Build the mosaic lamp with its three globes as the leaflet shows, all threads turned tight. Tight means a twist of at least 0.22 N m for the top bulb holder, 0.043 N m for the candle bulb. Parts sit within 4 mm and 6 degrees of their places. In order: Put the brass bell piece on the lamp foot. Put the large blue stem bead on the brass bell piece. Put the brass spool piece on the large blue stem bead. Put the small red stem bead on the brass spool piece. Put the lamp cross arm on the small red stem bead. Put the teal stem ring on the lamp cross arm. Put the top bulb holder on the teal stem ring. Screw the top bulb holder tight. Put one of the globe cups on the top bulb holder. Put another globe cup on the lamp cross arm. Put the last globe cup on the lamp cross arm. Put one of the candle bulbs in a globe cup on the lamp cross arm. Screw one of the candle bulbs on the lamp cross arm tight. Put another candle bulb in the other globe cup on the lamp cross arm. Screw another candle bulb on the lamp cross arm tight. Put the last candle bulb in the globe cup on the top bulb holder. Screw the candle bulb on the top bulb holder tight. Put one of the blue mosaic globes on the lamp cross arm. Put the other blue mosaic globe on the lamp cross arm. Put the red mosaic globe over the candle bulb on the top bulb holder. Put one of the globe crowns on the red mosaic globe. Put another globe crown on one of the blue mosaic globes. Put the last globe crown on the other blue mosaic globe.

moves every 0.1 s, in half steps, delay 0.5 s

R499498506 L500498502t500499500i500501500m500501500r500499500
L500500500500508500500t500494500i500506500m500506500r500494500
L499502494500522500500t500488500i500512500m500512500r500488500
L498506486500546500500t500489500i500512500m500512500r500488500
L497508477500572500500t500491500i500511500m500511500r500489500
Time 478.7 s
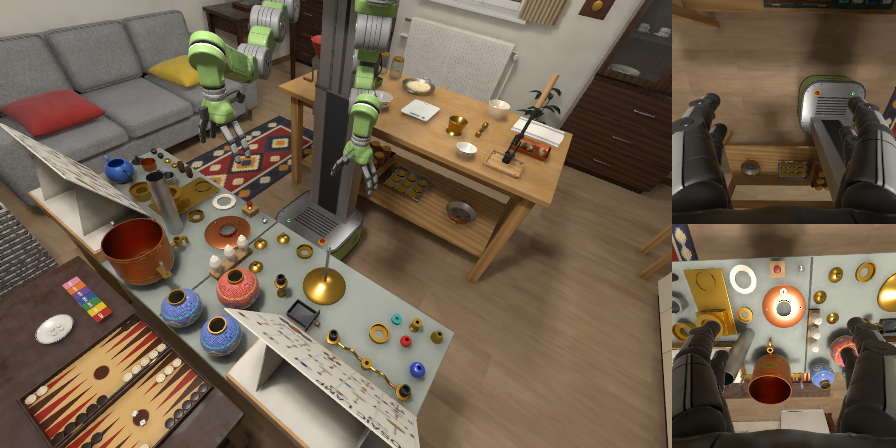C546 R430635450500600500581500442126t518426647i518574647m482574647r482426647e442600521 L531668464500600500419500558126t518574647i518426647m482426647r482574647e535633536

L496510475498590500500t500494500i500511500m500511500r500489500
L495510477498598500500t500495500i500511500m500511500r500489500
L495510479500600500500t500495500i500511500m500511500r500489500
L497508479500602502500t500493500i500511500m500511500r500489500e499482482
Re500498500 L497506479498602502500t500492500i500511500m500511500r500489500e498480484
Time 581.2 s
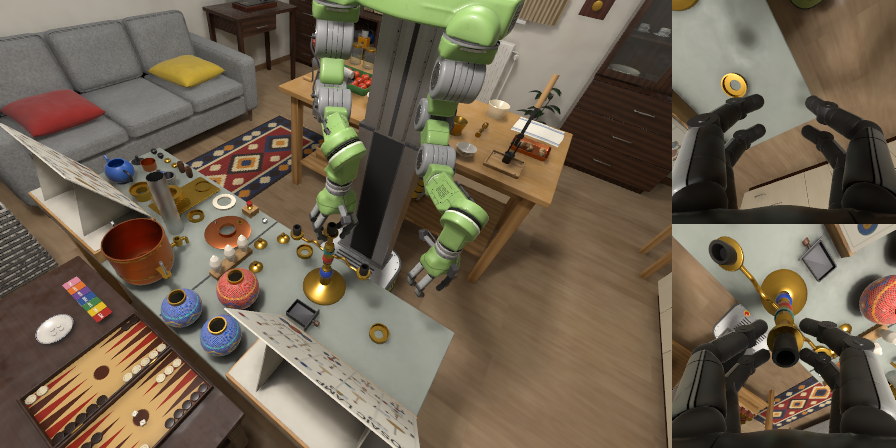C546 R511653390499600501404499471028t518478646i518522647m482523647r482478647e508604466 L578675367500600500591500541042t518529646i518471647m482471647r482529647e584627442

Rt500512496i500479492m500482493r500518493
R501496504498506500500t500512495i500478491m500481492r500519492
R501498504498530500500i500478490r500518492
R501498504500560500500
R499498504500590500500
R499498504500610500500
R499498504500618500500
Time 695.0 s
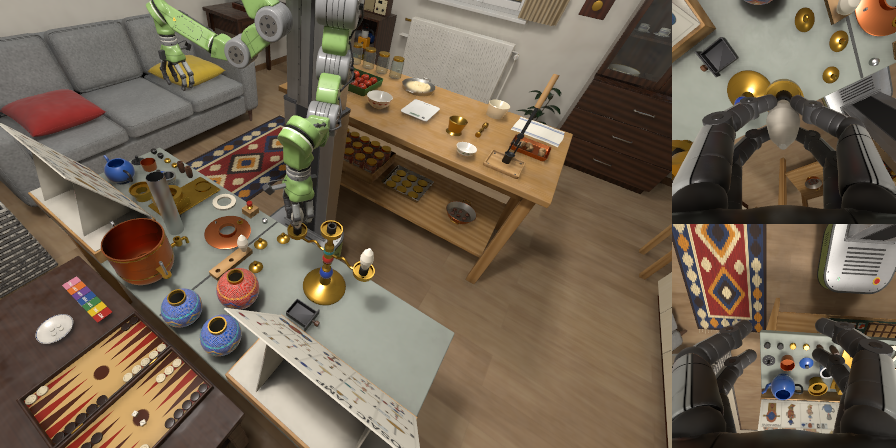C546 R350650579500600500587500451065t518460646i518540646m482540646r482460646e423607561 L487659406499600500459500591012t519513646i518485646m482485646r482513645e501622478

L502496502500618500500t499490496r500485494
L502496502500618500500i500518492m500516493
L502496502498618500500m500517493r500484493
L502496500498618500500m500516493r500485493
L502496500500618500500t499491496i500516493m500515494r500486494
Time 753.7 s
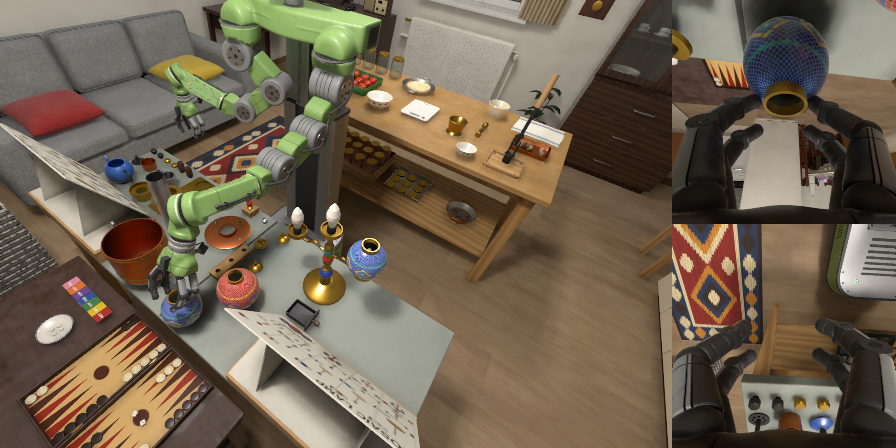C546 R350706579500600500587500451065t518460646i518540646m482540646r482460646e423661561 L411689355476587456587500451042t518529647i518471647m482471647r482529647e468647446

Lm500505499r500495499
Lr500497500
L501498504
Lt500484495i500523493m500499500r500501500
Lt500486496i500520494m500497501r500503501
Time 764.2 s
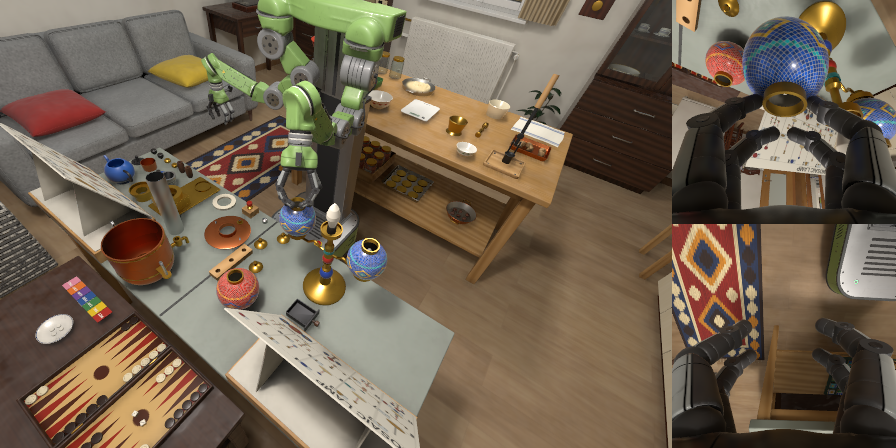C546 R375706615500600500586500449065t518460646i518540646m482540646r482460646e448662596 L487643403501587450600500502044t518530647i518470647m482488642r482512642e510638489

L461480462498502502500
L449500460496506501500t500499500
L434526458492512501500m500499500r500501500
L421548458488516500500e470528487
L418570465486520502500e477542503
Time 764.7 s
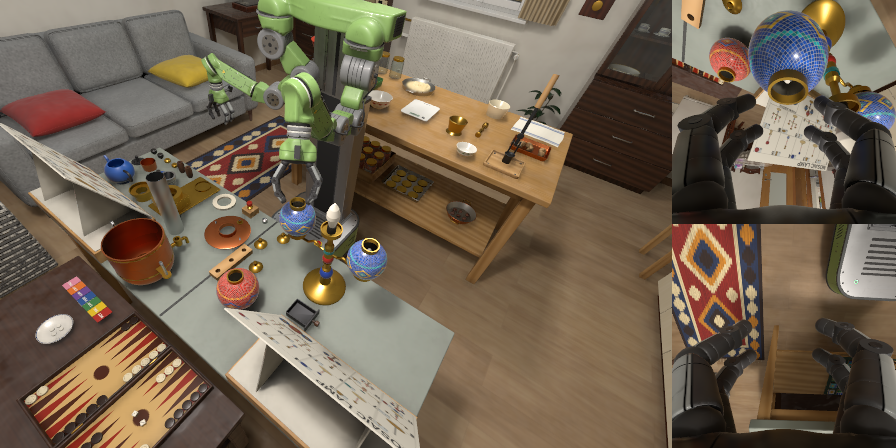C546 R375706615500600500586500449065t518460646i518540646m482540646r482460646e448662596 L486637403501587450600500502059t518538647i518463646m482467646r482533646e508634487

Re498500500 L421584476486522502500e482558511
L428594481485524504500
L438598481485524504500
L451594476487520504500
L464586472489516504500
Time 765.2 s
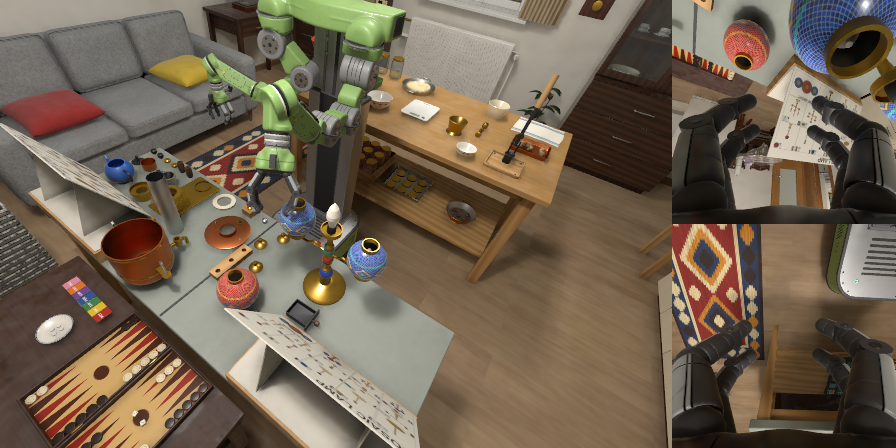C546 R375706615500600500586500449065t518460646i518540646m482540646r482460646e448662596 L469642390497584446600500493056t518536647i518464647m482465646r482535646e500634481

L478566472
L489544476495506503500
L496520487
L501506496
hold
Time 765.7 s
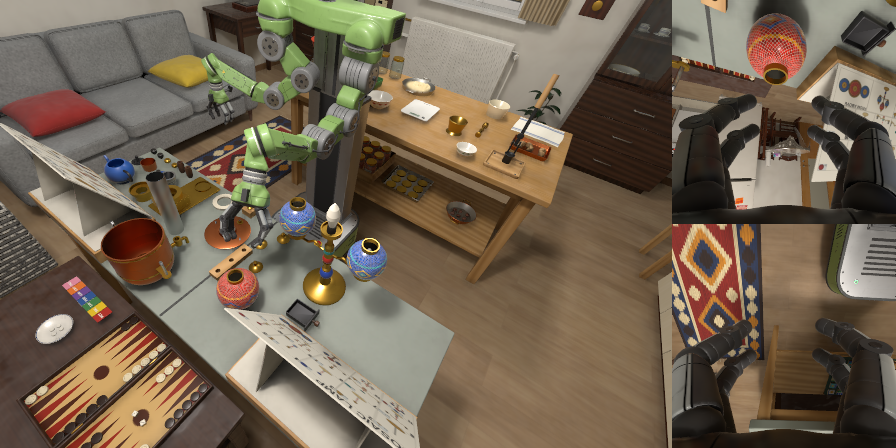C546 R375706615500600500586500449065t518460646i518540646m482540646r482460646e448662596 L453664384486579440597499476056t518536647i518464647m482464646r482536646e497646483

hold
L497512491
L493526479
L492536471
L492536471
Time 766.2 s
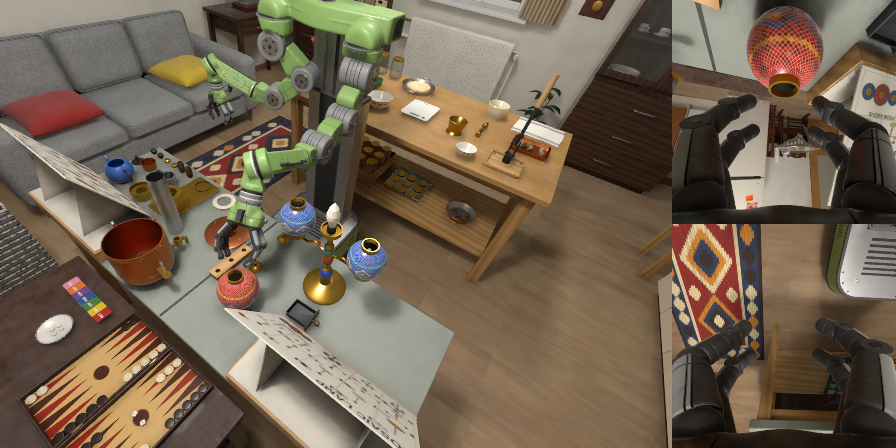C546 R375706615500600500586500449065t518460646i518540646m482540646r482460646e448662596 L450674379482577439596500471056t518536647i518464647m482464646r482536646e498649482

L493532477
L494524483t500497500i500503500m500503500r500497500
L499512492t500491500i500508500m500508500r500492500
L500504498t500488500i500512500m500512500r500488500
Lt500497499i500504499m500504499r500496499
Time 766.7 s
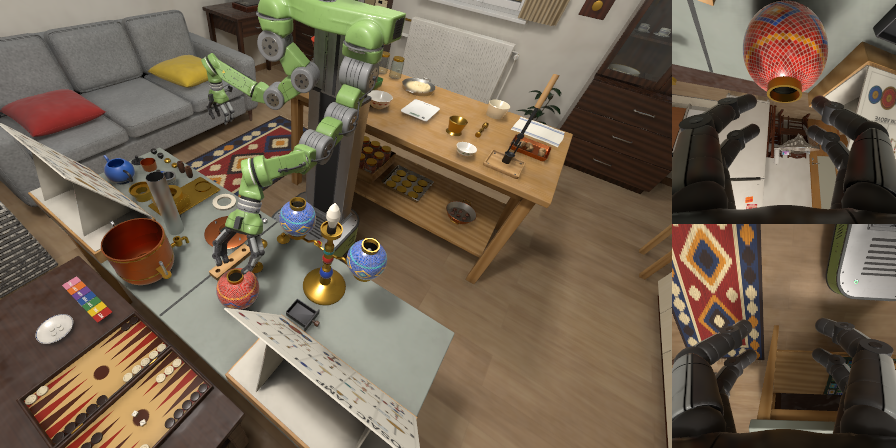C546 R375706615500600500586500449065t518460646i518540646m482540646r482460646e448662596 L448679375482577439596500471056t518536647i518464647m482464646r482536646e497648479

Lt500493497i500512497m500511497r500489497
Lt500485495i500521493m500519494r500482494
Lt500481494i500526491m500523492r500477492
Lm500516494r500484494
Lt500479494i500528491m500510497r500489497
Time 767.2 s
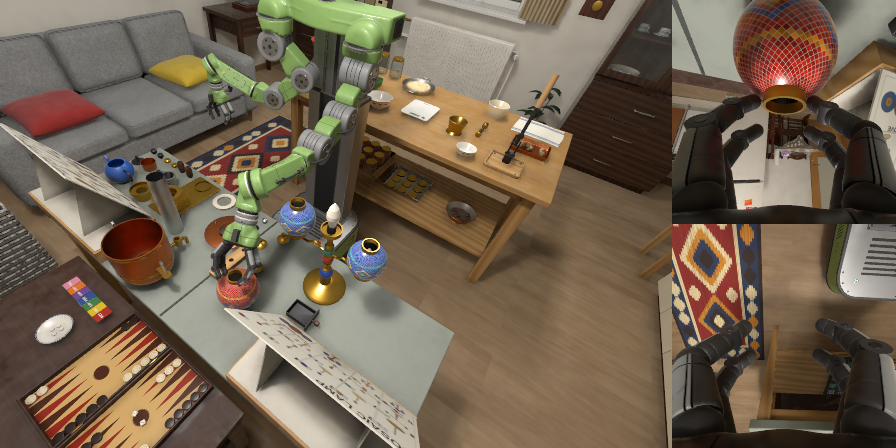C546 R375706615500600500586500449065t518460646i518540646m482540646r482460646e448662596 L447684371481576438596500471041t518528647i518471647m482473647r482527646e496646477

L502496500m500505499r500495499
L504484501
L508468501t500482494i500527491m500503499r500497499
L518442503t500485496i500523493m500499501r500501501
L528422502t500488497i500520495m500496502r500504502
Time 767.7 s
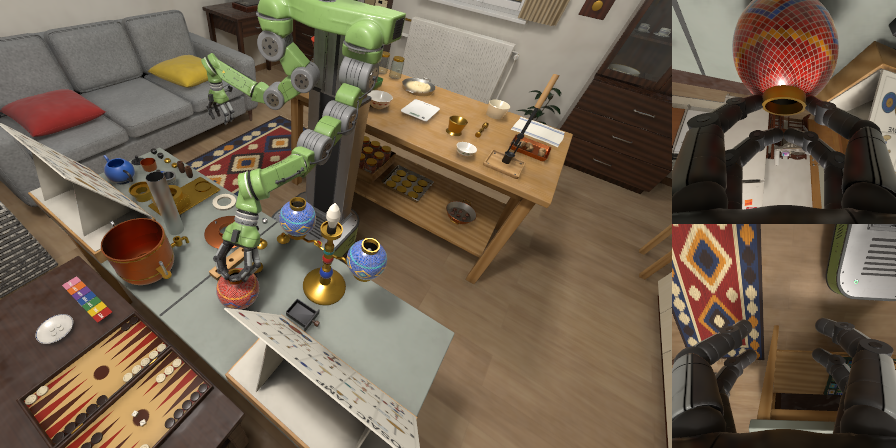C546 R375706615500600500586500449065t518460646i518540646m482540646r482460646e448662596 L447684371481577438596500471038t518527646i518473646m482494639r482507639e496646477

L540400502t500489497i500517495m500495502r500505502
L550384503t500490497i500515496m500494502r500506502
L554378506500496500500t500491498i500513497m500494502r500506502
L556376506500490500500
L553376508500482498500t500489497i500516496m500500499r500501500
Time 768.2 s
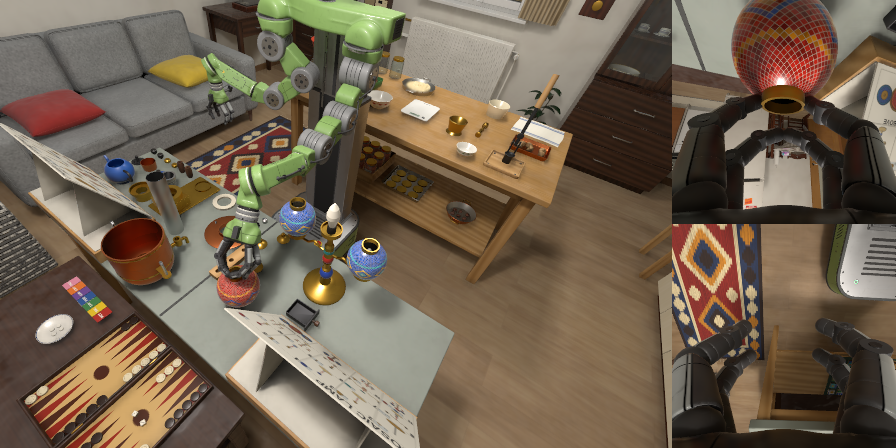C546 R375706615500600500586500449065t518460646i518540646m482540646r482460646e448662596 L449677371481577438596500471039t518526647i518472646m482493641r482507641e497644476

L555374510500476498500m500502499r500498499
L556376515502470500500t500488496i500517495m500503499r500497499
L558376517502468500500t500487496i500519495m500503499r500497499e500418490
L560378519500466500500
L564378520500464498500m500501500
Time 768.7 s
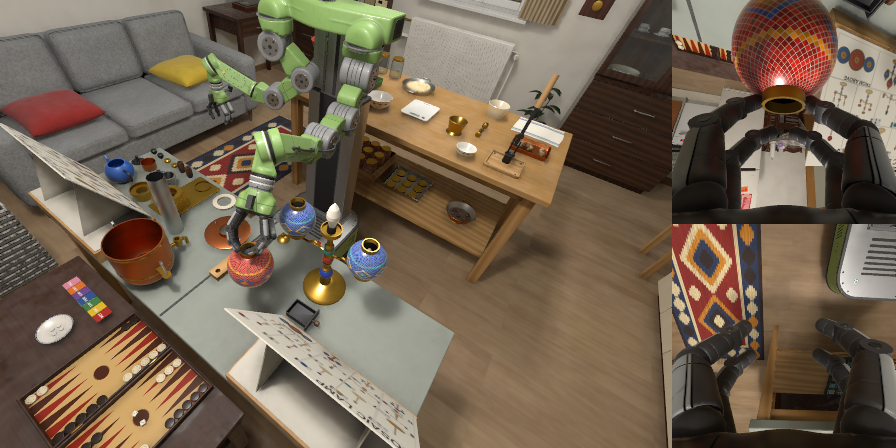C546 R375706615500600500586500449065t518460646i518540646m482540646r482460646e448662596 L462648372484576437597500475039t518527647i518472647m482485644r482515644e501634474

L567384522500464498500i500518495
L571386527500466500500
L580398530500470500500t500489496i500517495m500499500r500501500
Re500502500 L590410534500472500500e528428512
L596434537500478498500t500490497i500516496m500498501r500502501
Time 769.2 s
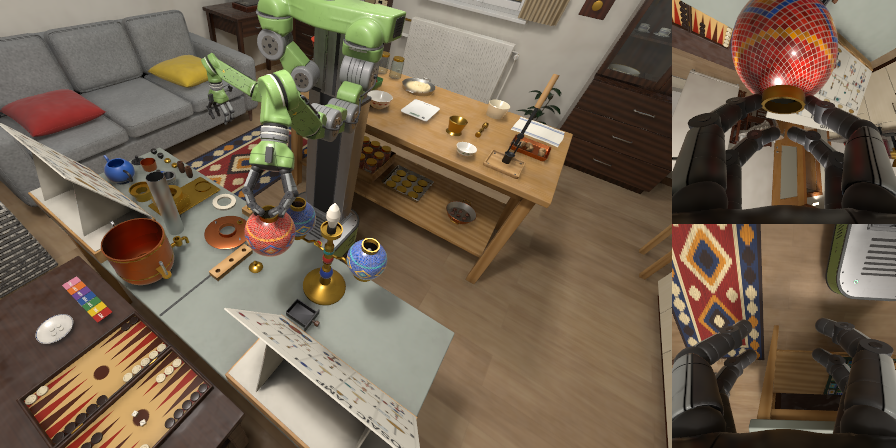C546 R375706615500600500586500449065t518460646i518540646m482540646r482460646e448661596 L475620375499576435600501499039t518526647i518472647m482489642r482512643e501619472

L593456538500486498500t500487497i500520495m500501500r500498500
L576482530502492500500t500485496i500523493m500505498r500495498
L555494522502496500500
L530500513i500521494m500502499r500498499
Lt500487496i500518494m500498501r500502501
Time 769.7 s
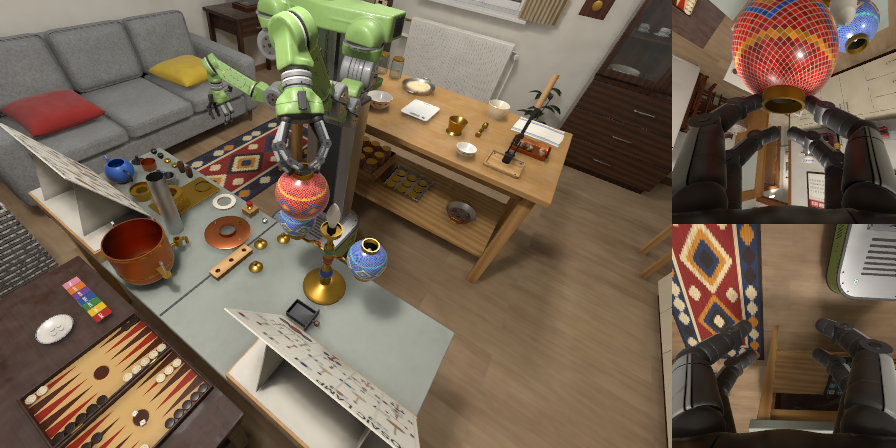C546 R375706615500600500586500449065t518460646i518540646m482540646r482460646e448661596 L495594381517576437596501526039t518527646i518472647m482489642r482512642e505600473

Lt500489497i500517495m500495502r500505502
Lt500490497i500515496m500494502r500505502
Lr500504501
Lt500489497i500516495m500499500r500501500
L501496504t500487496i500519494m500503499r500497499
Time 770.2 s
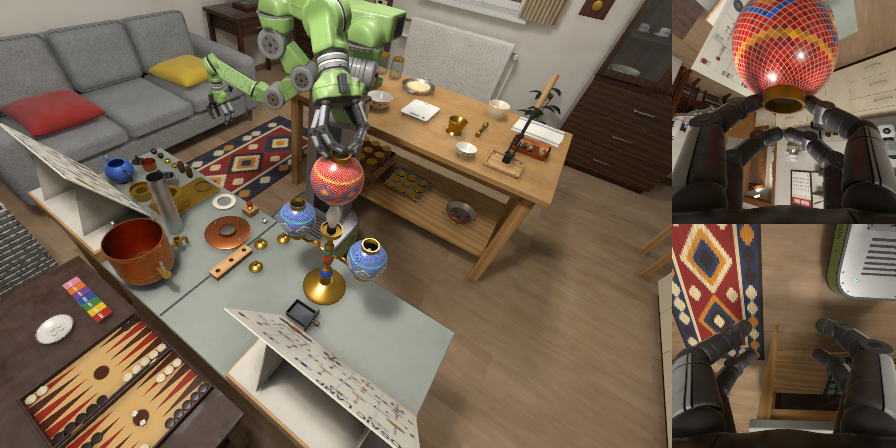C546 R376706615500600500586500449065t518460646i518540646m482540646r482460646e448661596 L512590388521577439595500533039t519527647i518472647m482492641r482508641e513599476

L501496504t500485495i501521493m500506498r500495498
L501496504r500495498
L501496504t500485496i501521493m500503499
Lt499486496i501520494m500499500r500500501
Lt499487496i501519494m500498501r500502501
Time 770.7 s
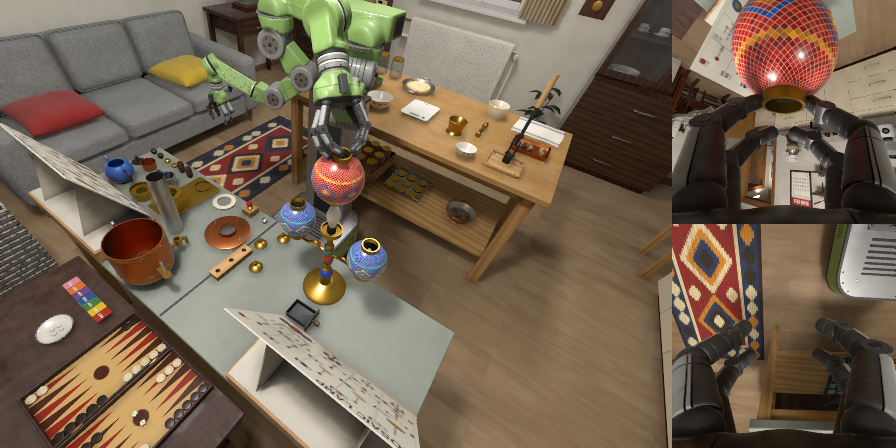C546 R375706615500600500586500449065t518460646i518540646m482540646r482460646e448661596 L512590388521577439594500533039t519527647i518472647m482486643r482513643e513598476

L501502504498500500500t500489497i501517495m500496502r500504502
L499514504496500499500i501516495r500504501
L499524504496500499500i501515496m500497501
L500530502t500489497i501516495
L500536502t500488497i501517495m500500499r500499500
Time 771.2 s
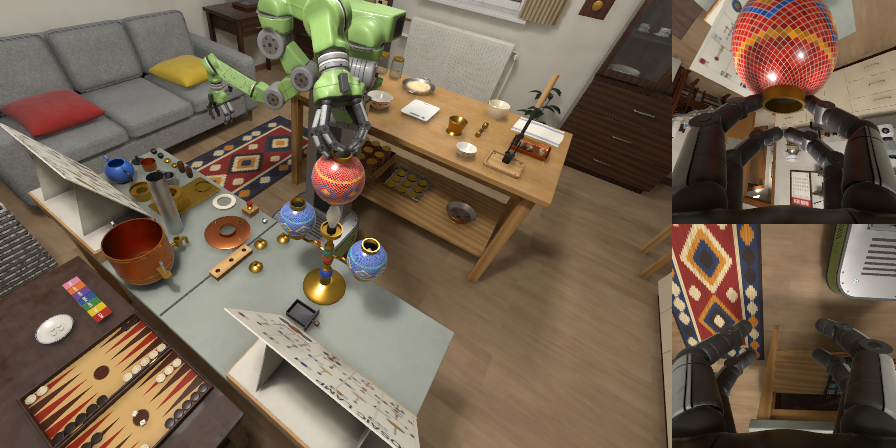C546 R375706615500600500586500449065t518460646i518540646m482540646r482460646e448661596 L512589388521577439594500533039t519527647i518472647m482492641r482508641e513598476

L501546504i501518494m500502499r500498499
L501552504t499487496i501519494m500503499r500497499
L502554502i501519494
L500548502i501519495
L499538504i501518494
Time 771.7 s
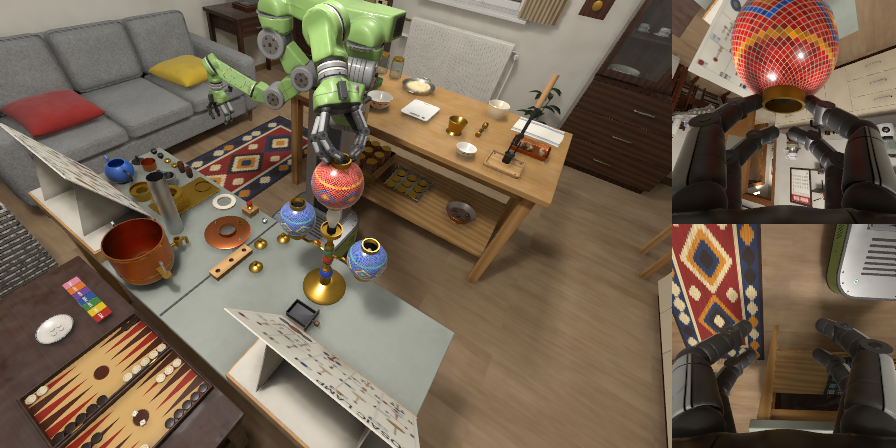C546 R375706615500600500586500449065t518460646i518540646m482540646r482460646e448661596 L512594388521575438594500533039t519527647i518472647m482487643r482513643e513604477

L499526504i501518495m500499501r500501501
L501520504t500488497i501517495m500498501r500502501
L502514502
Lt500489497i501516495m500498500r500502500
Li501515496
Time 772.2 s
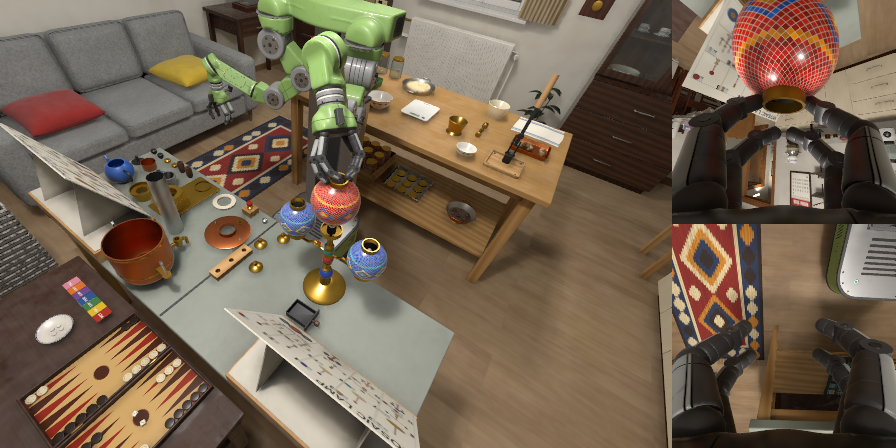C546 R375706615500600500586500449065t518460646i518540646m482540646r482460646e448661596 L512609388521575438594500533039t518527647i518472647m482490642r482510642e513618478

L501496504i501515496m500498500r500502500
Lt500487497i501518495m500501500r500499500
Lt500486496i501519494m500503499r500497499
L500498502502500502500i501520494m500504499r500496499
L500502502504500503500i501519494m500502499r500498499
